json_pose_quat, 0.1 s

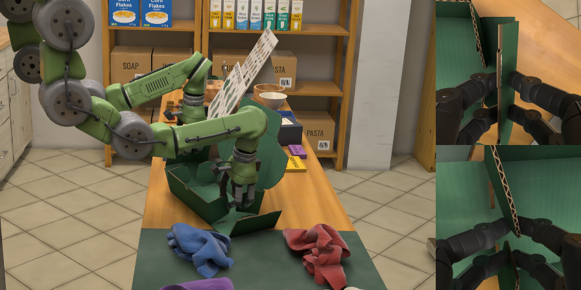R 523 -178 884, -1 24 -97, -2 97 24, 0, tips 18 -4 142, 18 10 144, -18 8 143, -18 -6 143. L 508 69 959, -1 13 -99, -6 99 13, 0, tips 18 5 145, 18 -7 146, -18 -7 146, -18 5 145. Base. Camera -272 -1541 1592, 45 83 -33, 88 -47 3
{"right": {"position": [0.523, -0.178, 0.884], "rotation": [0.006, 0.009, -0.993, -0.121], "gripper": 0.000, "thumb": [0.018, -0.004, 0.142], "index": [0.018, 0.010, 0.144], "middle": [-0.018, 0.008, 0.143], "ring": [-0.018, -0.006, 0.143]}, "left": {"position": [0.508, 0.069, 0.959], "rotation": [0.001, 0.032, -0.997, -0.064], "gripper": 0.000, "thumb": [0.018, 0.005, 0.145], "index": [0.018, -0.007, 0.146], "middle": [-0.018, -0.007, 0.146], "ring": [-0.018, 0.005, 0.145]}, "base": [0.000, 0.000, 0.000]}

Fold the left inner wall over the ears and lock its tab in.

{"right": {"position": [0.523, -0.177, 0.882], "rotation": [0.007, 0.009, -0.992, -0.123], "thumb": [0.018, 0.001, 0.140], "index": [0.018, 0.000, 0.139], "middle": [-0.018, -0.007, 0.136], "ring": [-0.018, 0.006, 0.137]}, "left": {"position": [0.508, 0.054, 0.963], "rotation": [0.001, 0.032, -0.996, -0.088], "thumb": [0.019, -0.023, 0.126], "index": [0.018, 0.034, 0.114], "middle": [-0.018, 0.033, 0.115], "ring": [-0.018, -0.031, 0.118]}}
